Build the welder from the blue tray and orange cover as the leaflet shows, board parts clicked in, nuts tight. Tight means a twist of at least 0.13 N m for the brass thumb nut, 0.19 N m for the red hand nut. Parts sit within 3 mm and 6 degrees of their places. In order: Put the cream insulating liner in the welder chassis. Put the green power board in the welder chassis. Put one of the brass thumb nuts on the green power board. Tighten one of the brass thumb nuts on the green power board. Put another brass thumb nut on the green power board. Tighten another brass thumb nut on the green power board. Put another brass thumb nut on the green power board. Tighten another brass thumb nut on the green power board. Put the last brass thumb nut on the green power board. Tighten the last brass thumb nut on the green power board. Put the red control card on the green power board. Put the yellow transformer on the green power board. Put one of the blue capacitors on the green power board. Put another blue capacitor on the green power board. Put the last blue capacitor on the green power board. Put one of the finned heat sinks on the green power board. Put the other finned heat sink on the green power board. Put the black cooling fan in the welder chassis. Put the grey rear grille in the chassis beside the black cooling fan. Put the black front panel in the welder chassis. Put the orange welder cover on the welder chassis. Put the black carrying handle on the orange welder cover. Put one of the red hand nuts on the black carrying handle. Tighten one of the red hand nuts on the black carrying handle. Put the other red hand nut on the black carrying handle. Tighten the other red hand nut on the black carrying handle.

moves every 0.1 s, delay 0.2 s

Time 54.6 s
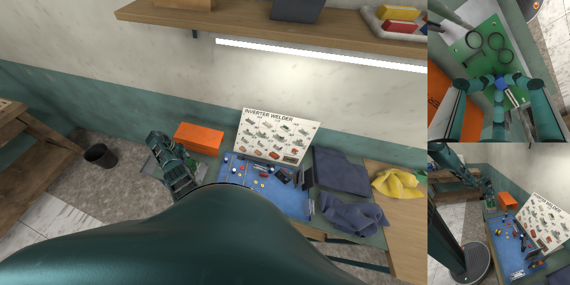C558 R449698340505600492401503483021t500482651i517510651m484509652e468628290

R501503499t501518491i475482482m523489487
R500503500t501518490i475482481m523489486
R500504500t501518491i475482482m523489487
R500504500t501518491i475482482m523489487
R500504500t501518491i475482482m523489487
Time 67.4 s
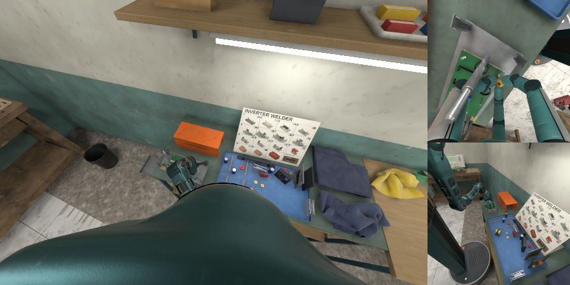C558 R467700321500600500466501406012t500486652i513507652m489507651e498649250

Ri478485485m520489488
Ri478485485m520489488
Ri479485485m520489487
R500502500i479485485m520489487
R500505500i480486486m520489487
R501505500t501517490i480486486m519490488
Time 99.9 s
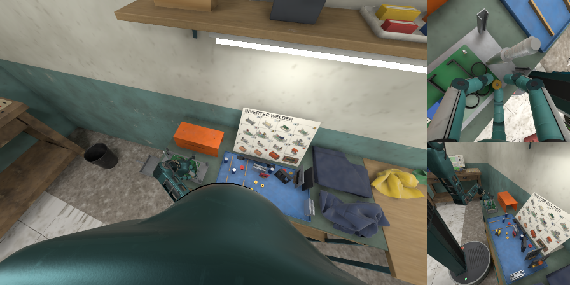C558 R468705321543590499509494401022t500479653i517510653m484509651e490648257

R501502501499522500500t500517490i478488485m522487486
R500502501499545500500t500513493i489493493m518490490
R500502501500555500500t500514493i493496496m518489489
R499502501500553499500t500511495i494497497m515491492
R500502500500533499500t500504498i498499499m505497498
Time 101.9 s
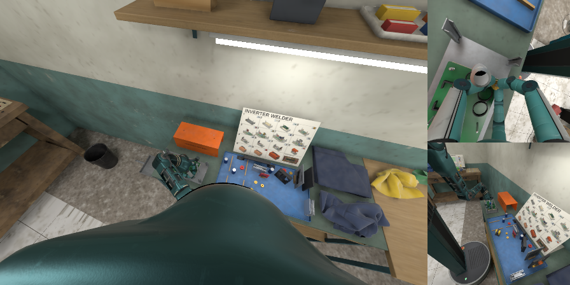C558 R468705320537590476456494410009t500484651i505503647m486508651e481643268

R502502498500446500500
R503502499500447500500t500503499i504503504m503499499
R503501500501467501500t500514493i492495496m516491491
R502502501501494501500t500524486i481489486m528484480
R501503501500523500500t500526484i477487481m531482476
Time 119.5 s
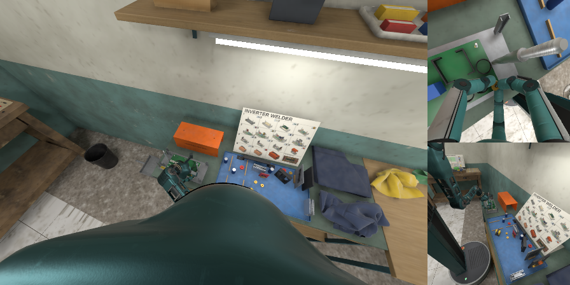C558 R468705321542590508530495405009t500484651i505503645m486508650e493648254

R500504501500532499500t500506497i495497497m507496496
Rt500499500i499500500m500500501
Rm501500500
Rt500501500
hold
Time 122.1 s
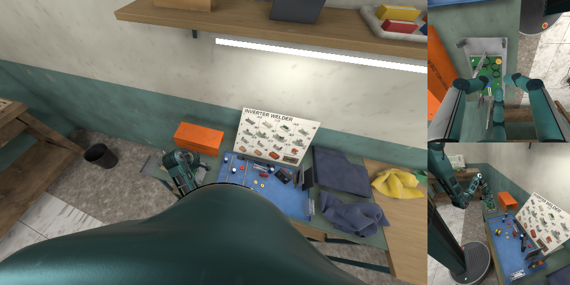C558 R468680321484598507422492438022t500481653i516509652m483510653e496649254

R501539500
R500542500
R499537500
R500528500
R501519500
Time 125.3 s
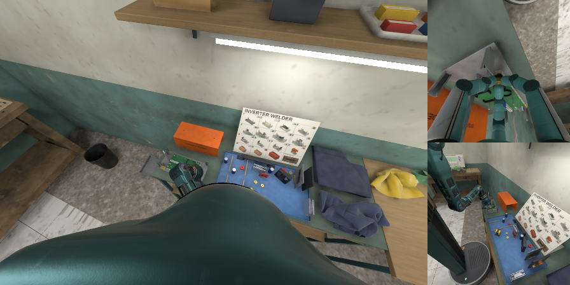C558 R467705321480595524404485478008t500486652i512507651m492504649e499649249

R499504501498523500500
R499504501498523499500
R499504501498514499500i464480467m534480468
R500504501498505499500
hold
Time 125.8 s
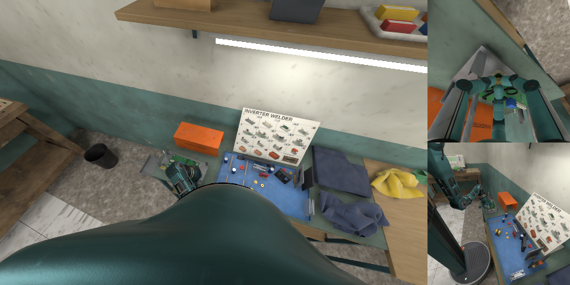C558 R467705321488595529402484510007t500486652i511506651m492505649e496649253

hold
R500501501500500500500
hold
hold
hold
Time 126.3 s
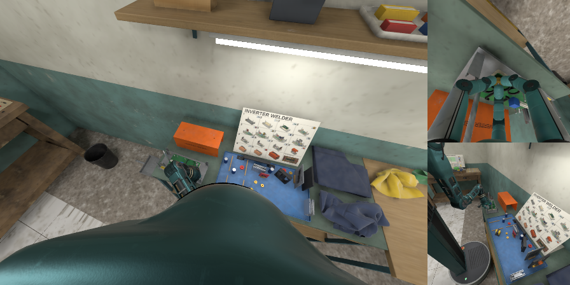C558 R467705321489595530402484514007t500486652i511506651m492505650e496649253

R500500501500500500500m534480466
hold
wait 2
R500500500500500500500
hold
hold
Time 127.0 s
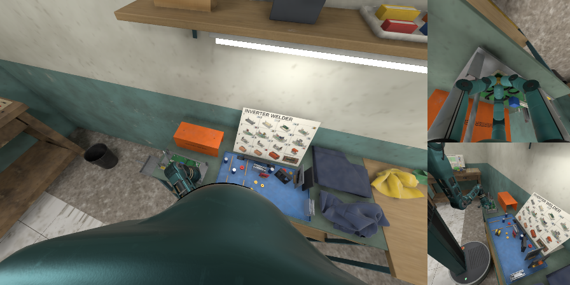C558 R467705321489594531402484514007t500486652i511506651m492505650e496649253

hold
Rt500526484i470483476m529483474
Rt500510495i487493493m512493492
Rt500499500i500500501m499500500
Rt500499500i501500500
Rt500499500i501501499m498501500
Rt500498499i501501498m497501500
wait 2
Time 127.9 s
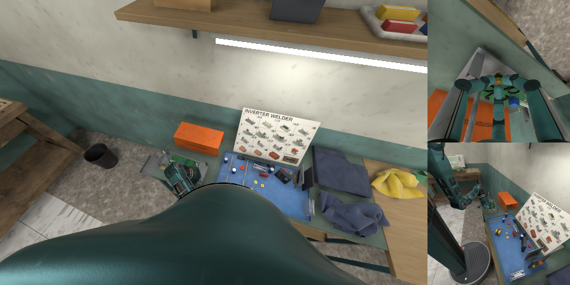C558 R467705320489594531402484514012t500483652i514508652m491505650e496649252

R500501500499498500500m498501501
R501502501497487499500t500501501i500500501m498501501
R501504501498475499500
R501504501499469499500t500501500m498501501
R502502500500468499500
R502501500500468500500
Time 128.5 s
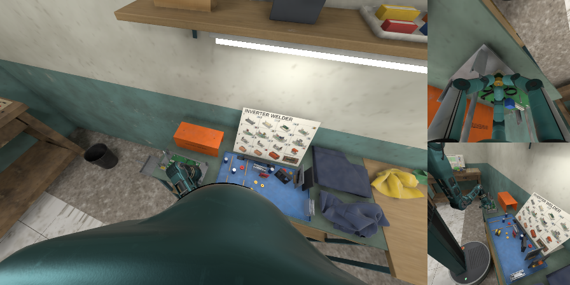C558 R467705321484595526401485496016t500482652i515508652m488507650e497649251

R501501500500470500500t500501501i501500501m497502502
R500501500501480500500t500503501
R499501501
Rt500505500
Rt500501499i498499499m502499499
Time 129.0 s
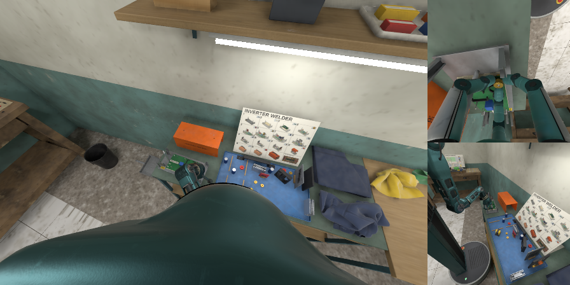C558 R468705321474595515417486446019t500484652i515509653m483510653e501649246

Rt500511494i484491491m517490491
Rt500523486i470483478m531482478
Rt500532477i463479466m539478465
R498501501499501500500t500531478i465480468m537479466
R498501501499509500500i466480469m536479468
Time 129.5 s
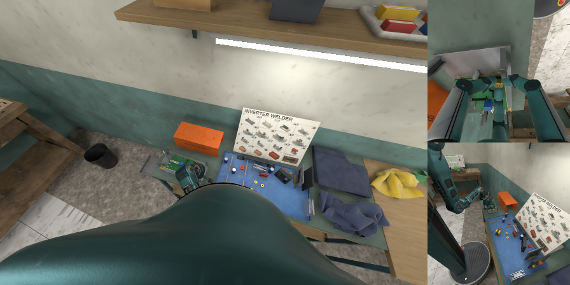C558 R468706321474595515418486445012t500487651i511506651m486508652e501649245

R498503501498518500500m531482475
R498503500498523500500
R498503500499524500500
R498503501499516499500
hold
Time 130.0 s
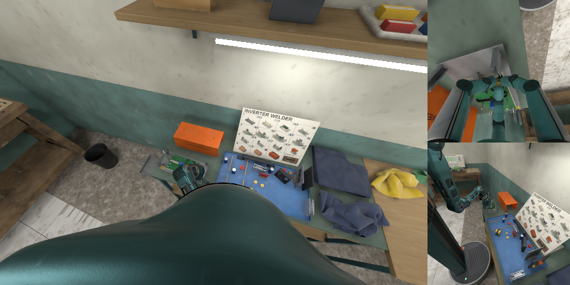C558 R468705321476595520408485465008t500487651i510506650m490506649e500649247

Ri467479468m530482474
Ri467479468m530482474
R498503502499502499500i467479468m530482474
R498503502499510499500i467479468m530481474
R498503501499519500500i467479468m530481475
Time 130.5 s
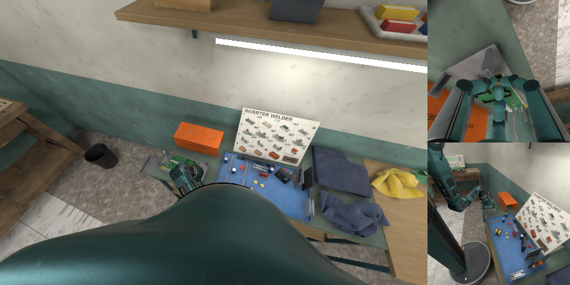C558 R468705321480595524404485478008t500487651i510506650m490506649e499649249

R498503501498523500500t500531478i467478468m530481475
R498503502498523499500i467478468m530481475
R498503502499516499500i467478468m530481475
Ri467478468m530481475
Ri467478468m529481475
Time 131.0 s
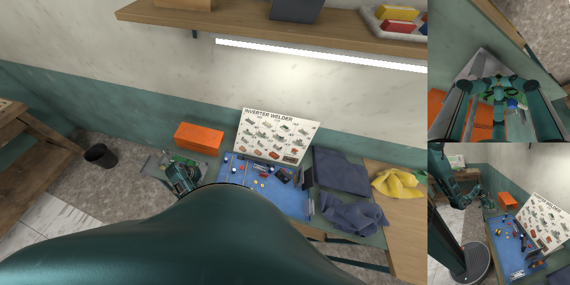C558 R468705321488595529402485509008t500487651i510506650m490506649e496649253

Ri468477468m529481476
R500501501500500500500i468477468m529481476
Ri468477468m529481476
Ri468477468m530481475
Ri469478468m531480473
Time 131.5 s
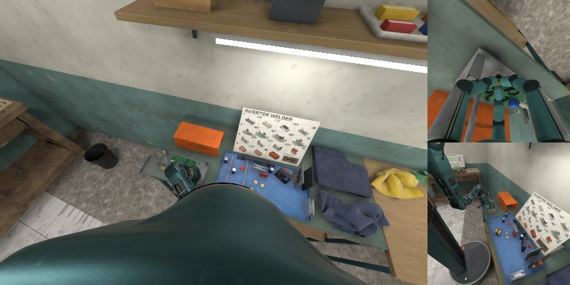C558 R468705320489595530402484513007t500489651i510506650m489506650e496649253

Ri469478469m531480473
Rt500521486i476483480m523485482
Rt500507497i492494496m507495496
Rt500499500i501500500m499500500
Rt500499500m499501500
Rt500499499i501501499m498501500
Rt500499499
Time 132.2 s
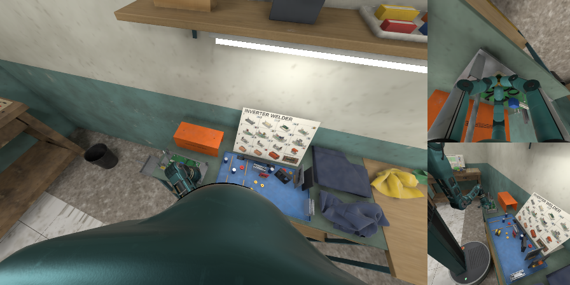C558 R468705320489595530402484513009t500487651i511506650m488507650e496649253

R499501502m497502501
hold
R499501502499498500500m496502502
R499502502499486500500m496503503
R500503503499474499500t500501500m495503503
R501502503500469499500i499499500
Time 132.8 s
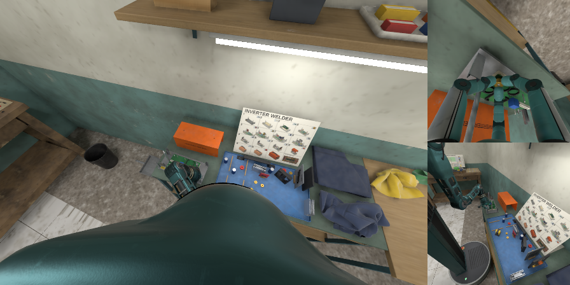C558 R468705320489595529402485512012t500485650i513507650m488507649e496649253

R501501502501469500500t500502499
R500500502501469500500t500503499m502499499
R500500502500471500500t500497501i504502502m502499500
R500500501500483500500t500497502m503498501
Ri502501501m499500500
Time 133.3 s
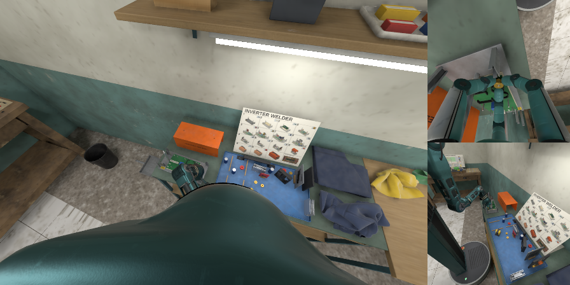C558 R468706321476596518410485459016t500485651i513508650m483510652e500649247

R499501502500499500500t500512494i484491491m516491490
Rt500524486i470483478m530483477
Rt500530479i465480469m536479468
R499501501498503500500t500528481i467481471m534480470
R499502501498512500500t500528481m528484477
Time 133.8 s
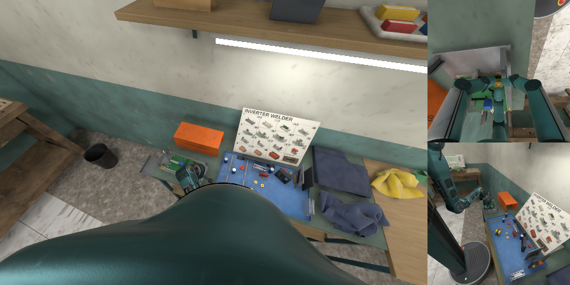C558 R468706321473595515418486445012t500486651i511507650m487507650e502649245

R498502501498520500500m529483476
R498502501498524499500
R497502501499522499500t500526482m530483475
R498503502499514499500
hold
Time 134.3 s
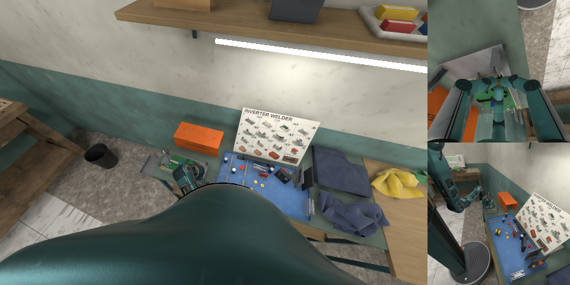C558 R468705321477595521407485467007t500488650i510506649m490506649e500649248

hold
R498503502499511500500
R497503502499521500500
R497503502499524499500m531482473
R497503503499523499500
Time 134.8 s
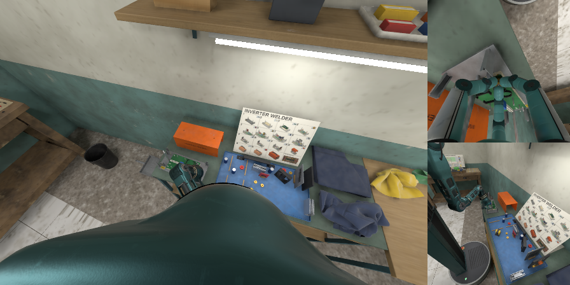C558 R468705321480595523403485480007t500488649i510506649m490506649e498649250

R498503503499515499500
hold
R499503503499502500500
hold
R500501501500500500500
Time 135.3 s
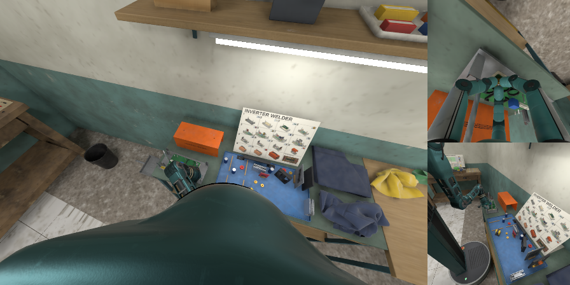C558 R468705321489595528402485513007t500488649i509505649m489506649e495649254

hold
Rt500522485i470482471m531481471
Ri470483472m532481469
hold
Rt500515490i475486479m527484476
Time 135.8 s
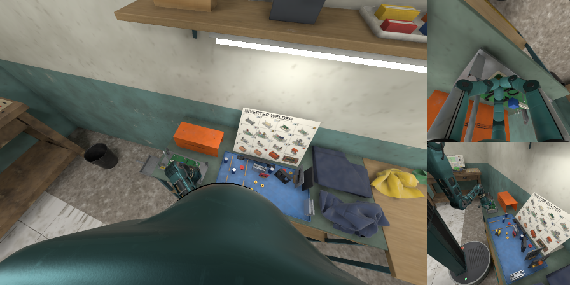C558 R468705320489595528402485513004t500492647i509505649m489506651e496649253

R499502503500500500500t500503500i490494494m513493492
R499503504500491500500t500491505i505503502m498501500
R499504505500478500500t500488506i508505504m494503502
R500505505500470500500t500486506i509505504m493504502
R500505504500468500500t500488505i508504503
R500502502501468499500t500496502i502501501
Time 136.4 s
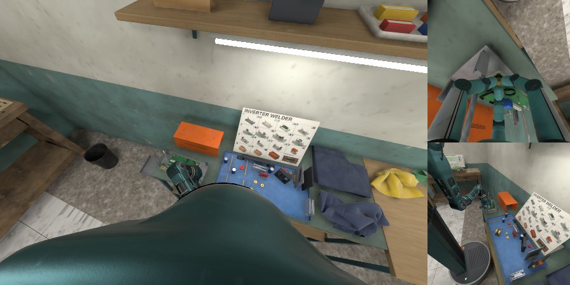C558 R467705321483595525402485491015t500484651i514508651m487507651e497649252

R501500500501470500500t500502500i498499500m501500500
R501499500501480500500t500507499i495497499m504498500
R500499502501492500500t500503499i495497500
R498500503i495497500m500500499
Ri496497500m500500499
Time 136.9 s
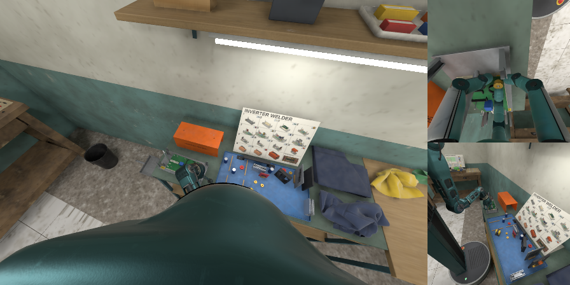C558 R468706321474595515417486446023t500478654i515509653m483510653e501649247

Ri495497500
Rt500507497i494497497m506497498
Rt500520490i479488485m522487487
Rt500532481i466481470m534480473
Rt500537476i462478463m539478466
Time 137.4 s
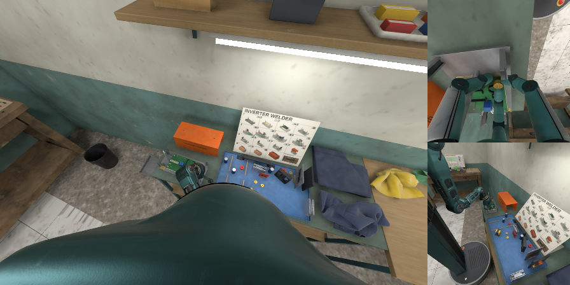C558 R468706321474595515418486445020t500478654i511507653m484509652e501649246

hold
R498499504500508500500m537478468
R498498505501518500500t500533478i467481467
R498497505502523500500t500531480i469482469
R497496507502523501500i476486475
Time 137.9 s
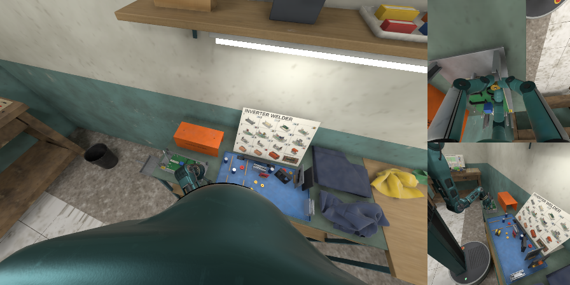C558 R468707320475596515413485453009t500484651i504502649m485508651e501649247

R497496505501516501500t500526482i480488479m530482473
hold
hold
R498496504m528484476
hold
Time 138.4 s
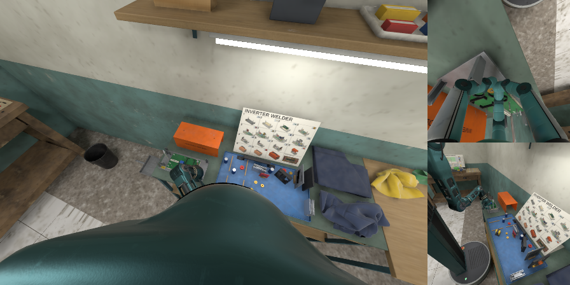C558 R468707320481596521404486477000t500488649i497498644m493504646e499649249

R500500500500500500500i480488478m527484477
Rt500525483m526485477
Ri481489478
Rt500524482m525486477
Ri482490477
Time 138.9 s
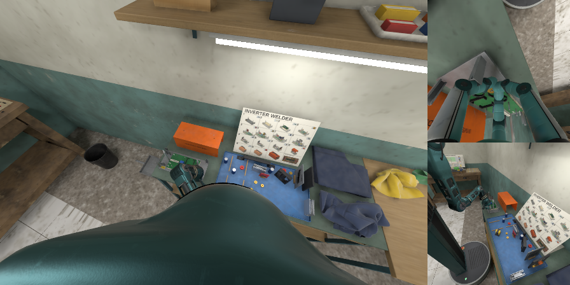C558 R468707320480596520404485476000t500488649i496498644m493504646e499649249

Rt500520485i486492482m521488482
Rt500514491i493496490m514492490
Rt500502499i508505502m500500501
Rt500492504i522513509m488507508
R500500501t500490504i524514509m486508508
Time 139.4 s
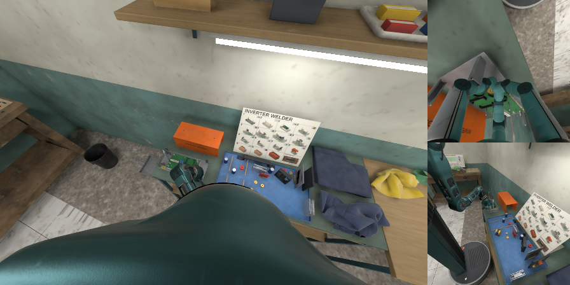C558 R468707320480596520404485476000t500488649i496498642m492505644e499649249

Rt500491504m487508507
Rt500495502i508504503
Rt500500501i502501502m498501502
Rt500502499i499500501m500500501
R499496500500498499500i498499500m502499501
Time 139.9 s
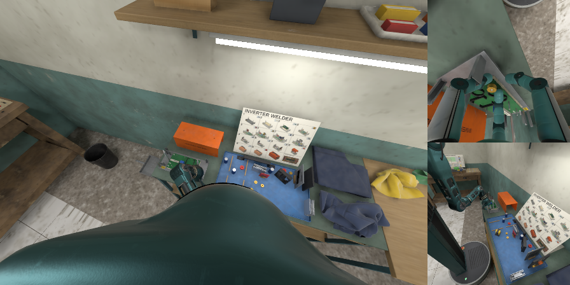C558 R468707320480596521404485477030t500477653i520512652m480512653e499649249

R498487499499493499500i498499500m502499500
R496484499498486498500t500501500
R495491498497479497500
R495498498497475496500i499499500
R496501498497473494500
